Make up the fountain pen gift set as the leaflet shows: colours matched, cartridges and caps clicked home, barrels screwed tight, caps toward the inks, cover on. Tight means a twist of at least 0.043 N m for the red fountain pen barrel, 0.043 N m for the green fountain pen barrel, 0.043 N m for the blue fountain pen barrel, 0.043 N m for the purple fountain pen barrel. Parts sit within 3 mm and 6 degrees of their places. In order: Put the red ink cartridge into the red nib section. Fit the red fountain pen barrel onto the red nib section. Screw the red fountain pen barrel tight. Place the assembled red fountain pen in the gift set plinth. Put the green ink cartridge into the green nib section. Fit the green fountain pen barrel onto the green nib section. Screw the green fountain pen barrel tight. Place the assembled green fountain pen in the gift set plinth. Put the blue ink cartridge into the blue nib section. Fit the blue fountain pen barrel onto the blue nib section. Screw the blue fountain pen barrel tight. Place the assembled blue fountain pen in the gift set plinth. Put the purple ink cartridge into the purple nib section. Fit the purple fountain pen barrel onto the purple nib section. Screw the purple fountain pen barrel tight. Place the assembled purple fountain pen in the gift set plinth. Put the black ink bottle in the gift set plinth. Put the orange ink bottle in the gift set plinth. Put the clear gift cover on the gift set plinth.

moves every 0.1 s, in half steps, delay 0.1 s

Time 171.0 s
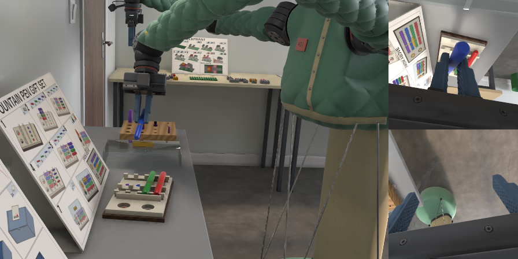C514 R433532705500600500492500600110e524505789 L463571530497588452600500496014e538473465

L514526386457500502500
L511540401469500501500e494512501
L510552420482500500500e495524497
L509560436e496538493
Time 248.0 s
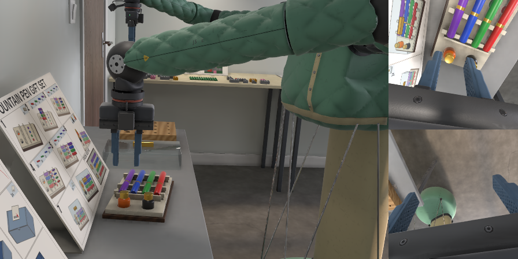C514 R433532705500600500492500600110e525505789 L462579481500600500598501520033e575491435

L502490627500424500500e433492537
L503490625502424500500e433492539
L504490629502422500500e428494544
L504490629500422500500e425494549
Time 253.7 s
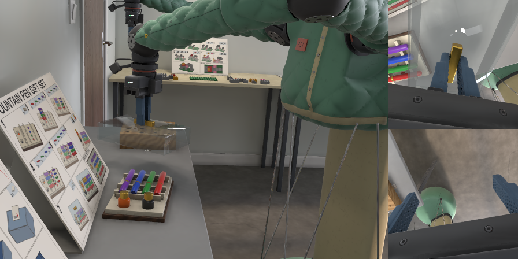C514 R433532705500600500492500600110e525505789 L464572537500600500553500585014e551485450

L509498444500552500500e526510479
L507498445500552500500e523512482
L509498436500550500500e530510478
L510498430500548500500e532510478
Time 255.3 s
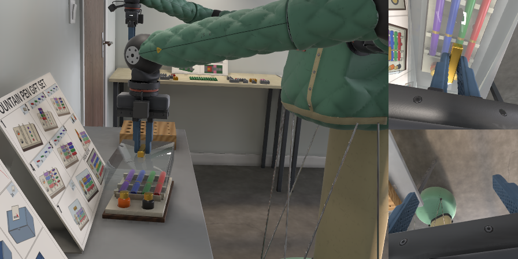C514 R433532705500600500492500600110e525505789 L469576488500600499600500496014e579491432

hold
L502498500
L502502500
L504510499
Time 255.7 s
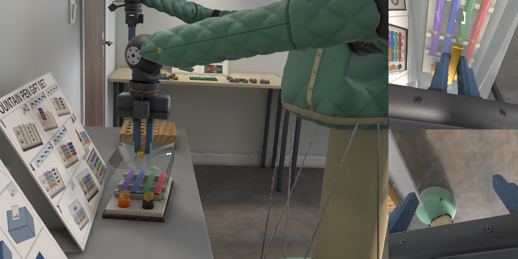C514 R433532705500600500492500600110e525505789 L469577488500600500600500495014e579491432

L504518499
L504526499e485514506
L502532500e483516506
L502528500e483518506
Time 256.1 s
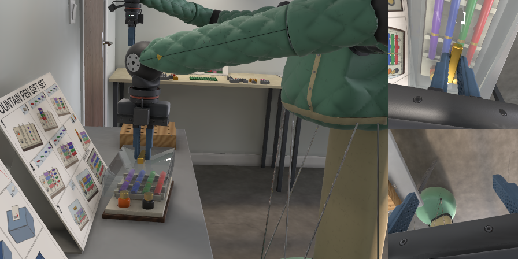C514 R433532705500600500492500600110e525505789 L469581488500600500600500495014e579493433

L502524500e485518506
L504522499e487516505
L504516499e487514505
L504510499e483510508
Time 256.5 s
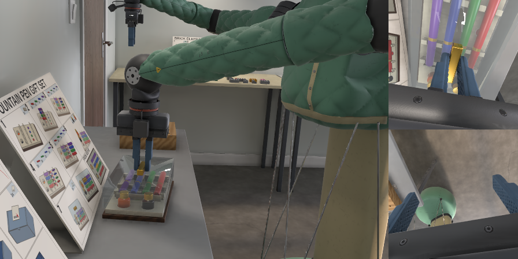C514 R433532705500600500492500600110e525505789 L469588488500600500600500495014e578496433

Re488494495 L503510497500500500500e485508508
L502510500
L502508500
hold
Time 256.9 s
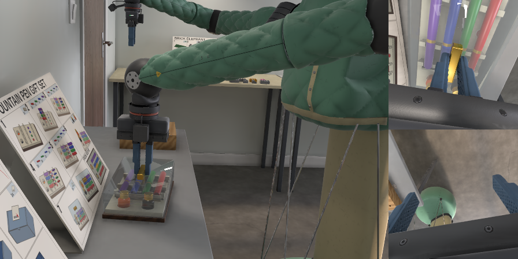C514 R433532705500600500492500600110e525505789 L469589488500600501600500495014e577496433

hold
L502506500
L502504500
L502498500
L502494500
L502490500
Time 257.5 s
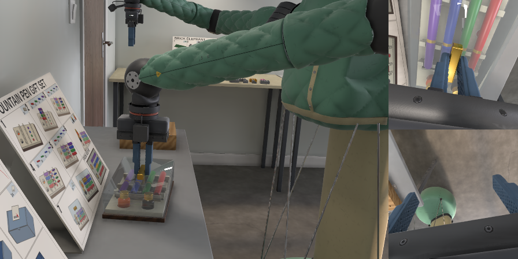C514 R433532705500600500492500600110e524505788 L469589488500600501600500495014e577496433

L504488499
L504490499
hold
hold
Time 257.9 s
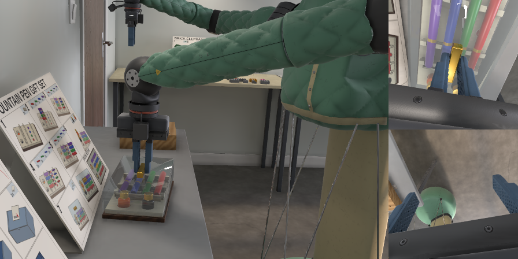C514 R433532705500600500492500600110e525505789 L469588488500600500600500495014e578496433

hold
L502498500
L502500500
L504500499
L504500499
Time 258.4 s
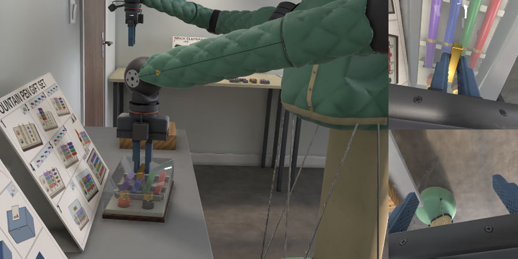C514 R433532705500600500492500600110e525505789 L469589488500600500600500495014e578496433

L502502500
L502502500
L502502500
hold
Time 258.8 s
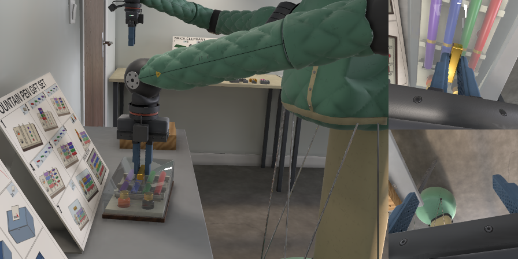C514 R433532705500600500492500600110e525505789 L469589488500600501600500495014e578496433

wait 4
L502500501
L504500501
L506500499
L503500497
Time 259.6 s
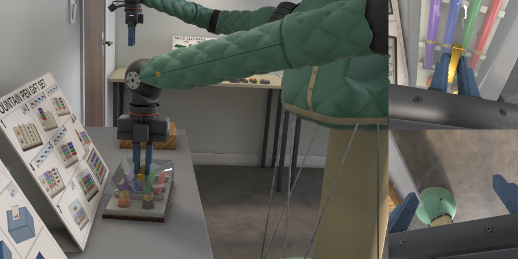C514 R433532705500600500492500600110e525505789 L469590488500600499600500495014e577496433

L501500498
hold
L501502498
L502502500
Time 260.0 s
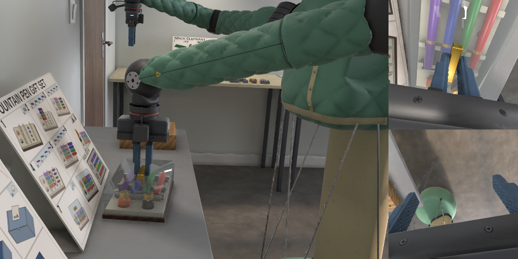C514 R433532705500600500492500600110e525505789 L469590488500600499600500495014e577496433

hold
L501502498500500500500
hold
L503500497498500500500
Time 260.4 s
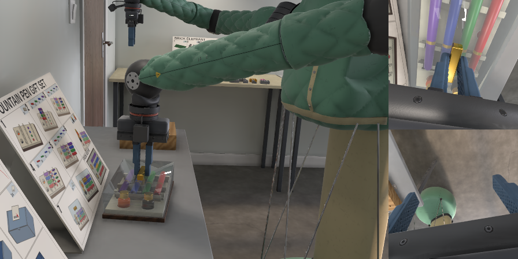C514 R433532705500600500492500600110e524505789 L469590489500600498600500495014e577496433

hold
L503498497498500499500
L503498497
L504500499498500500500
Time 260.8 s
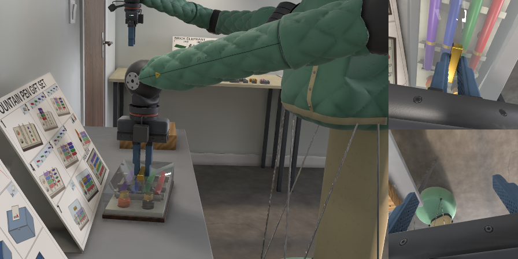C514 R433532705500600500492500600110e525505789 L469590489500600497600500495014e576496434

hold
L501500498500500500500
L501502498
hold
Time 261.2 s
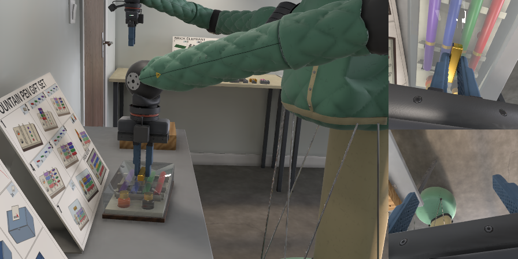C514 R433532705500600500492500600110e525505789 L469591489500600497600500495014e576496434

L502502500
hold
L502502500500498502500
hold
L502500500
hold
hold
hold
L502496500500500500500
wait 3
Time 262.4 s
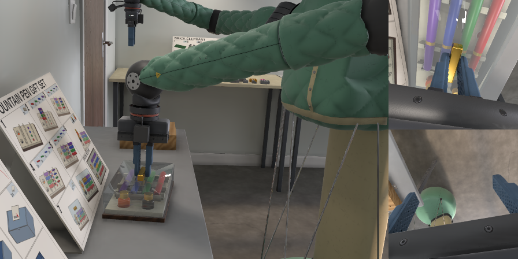C514 R433532705500600500492500600110e525505789 L469591489500600497600500496014e576496433

hold
L504498499500500500519
hold
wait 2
L502496500
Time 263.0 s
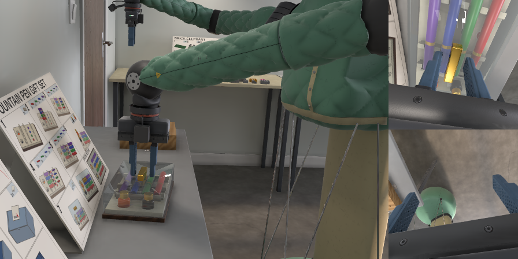C514 R433532705500600500492500600110e525505789 L470591489500600497600500495033e576496433

L502490500
L502482500502500500500
L502464500504500501500
L502446501506500501500
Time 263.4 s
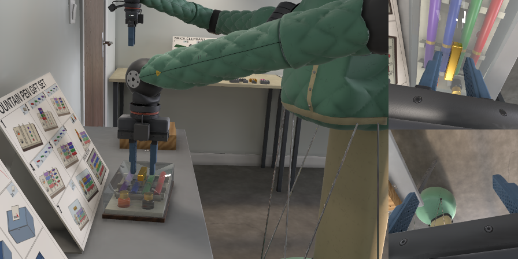C514 R433532705500600500492500600110e525505789 L469589489500600497600500495033e577496433

L507430502e500472502
L512418507
L525414521
L543418535
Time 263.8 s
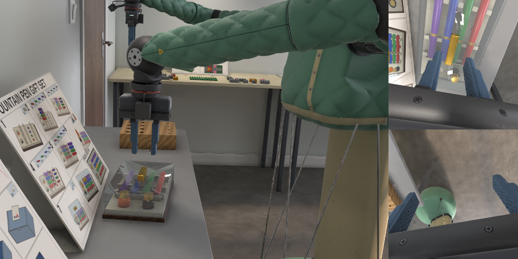C514 R433532705500600500492500600110e525505789 L470575490500600500600500495033e580490432

L556428544e519470495
L558438546e514470499
L548454538
L532468523
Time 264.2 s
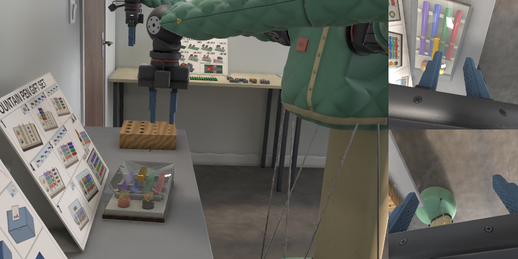C514 R433532705500600500492500600110e525505789 L482558500499600499600501495033e587482430

L517486510
hold
hold
hold
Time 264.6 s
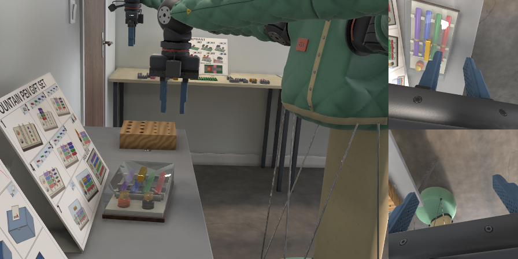C514 R433532705500600500492500600110e524505788 L485556502500600500600500495033e588481430

hold
hold
hold
hold
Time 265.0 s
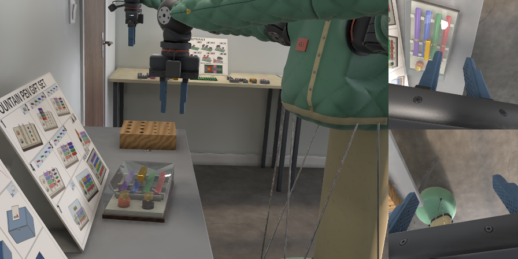C514 R433532705500600500492500600110e525505789 L485556502500600500600500495033e588481430

hold
hold
hold
hold
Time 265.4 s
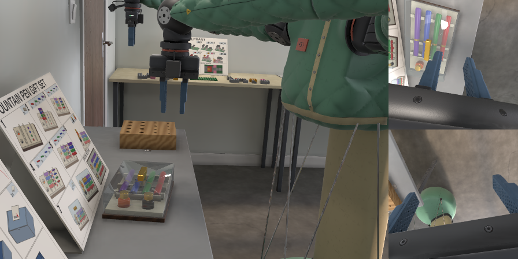C514 R433532705500600500492500600110e525505789 L485556502500600500600500495033e588481430

done
